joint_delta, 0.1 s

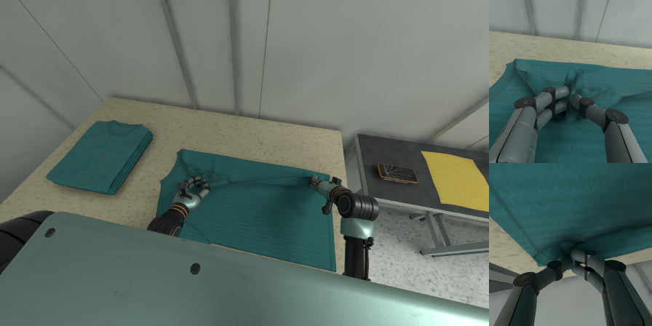R joints -15 2 125 11 -67 -89, 477 -207 36, 66 16 -73, -6 99 16, 0, tips 0 -7 142, 12 9 145, -12 8 144. L joints -46 6 129 3 -18 95, 383 240 41, 90 -5 -42, -3 -100 6, 1, tips 0 8 142, 12 -10 145, -12 -10 145. Torso joints 700. Base. Head 12 57. Camera 119 14 648, 53 11 -84, 20 -98 0

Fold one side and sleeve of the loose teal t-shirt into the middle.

R502500503499496501500t500521487i500482491m500483491 L500502506497494504499t500479488i500520490m500519491 B500500500
